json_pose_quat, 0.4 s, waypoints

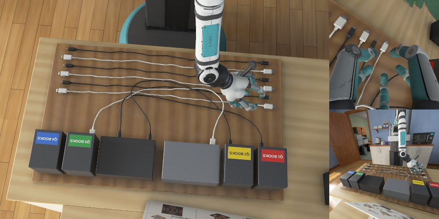R 568 308 90, 6 72 -69, 93 -29 -22, 50, tips 0 -33 146, 32 -11 147, 20 27 147, -19 27 146, -32 -11 146. Base. Camera 1075 31 1412, -31 -2 -95, -7 100 0
{"arm": {"position": [0.568, 0.308, 0.090], "rotation": [0.307, -0.765, -0.511, -0.242], "gripper": 0.050, "thumb": [0.000, -0.033, 0.146], "index": [0.032, -0.011, 0.147], "middle": [0.020, 0.027, 0.147], "ring": [-0.019, 0.027, 0.146], "little": [-0.032, -0.011, 0.146]}, "base": [0.000, 0.000, 0.000]}

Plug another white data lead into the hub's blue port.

{"arm": {"position": [0.573, 0.368, 0.065], "gripper": 0.051, "thumb": [0.000, -0.034, 0.147], "middle": [0.020, 0.026, 0.147]}, "base": [0.000, 0.000, -0.001]}
